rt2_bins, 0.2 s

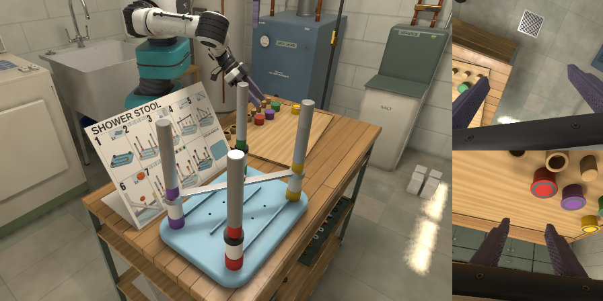R 475 -147 124, 69 -16 -71, 22 98 0, 58. L 420 308 340, 0 0 -100, 0 100 0, 128. Base. Camera 504 -1269 618, -12 82 -55, 99 15 0

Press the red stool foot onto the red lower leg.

0 113 143 105 128 128 127 140 128 128 128 128 128 128 0 128 128 128
